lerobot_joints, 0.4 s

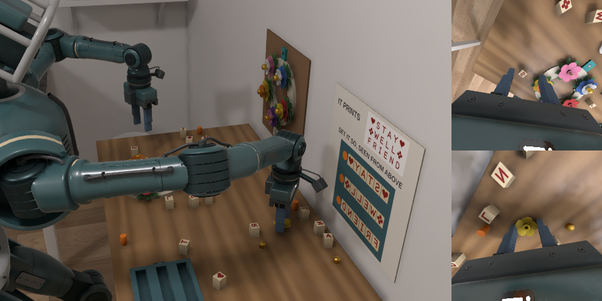R joints 99 28 -116 63 -72 75 -104, 589 -229 20, 0 0 -100, -71 -70 0, 41. L joints 104 63 -98 117 98 -92 68, 399 269 102, 0 0 -100, 26 -97 0, 50. Torso joints 268. Base. Camera 28 -1060 753, 39 79 -48, 90 -43 1
{"right_j1.pos": 99.3, "right_j2.pos": 28.5, "right_j3.pos": -115.9, "right_j4.pos": 63.3, "right_j5.pos": -72.4, "right_j6.pos": 75.0, "right_j7.pos": -104.2, "right_grip.pos": 38, "left_j1.pos": 104.3, "left_j2.pos": 63.1, "left_j3.pos": -97.9, "left_j4.pos": 116.7, "left_j5.pos": 97.9, "left_j6.pos": -91.6, "left_j7.pos": 68.2, "left_grip.pos": 46, "t1.pos": 268.1, "forward.pos": 0.0, "left.pos": 0.0, "turn_left.pos": 0.0}

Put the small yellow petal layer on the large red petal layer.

{"right_j1.pos": 105.4, "right_j2.pos": 30.0, "right_j3.pos": -114.2, "right_j4.pos": 72.2, "right_j5.pos": -72.1, "right_j6.pos": 79.2, "right_j7.pos": -101.4, "right_grip.pos": 34, "left_j1.pos": 104.3, "left_j2.pos": 63.2, "left_j3.pos": -97.8, "left_j4.pos": 116.7, "left_j5.pos": 97.9, "left_j6.pos": -91.6, "left_j7.pos": 68.2, "left_grip.pos": 46, "t1.pos": 268.0, "forward.pos": -0.1, "left.pos": 0.1, "turn_left.pos": 0.0}
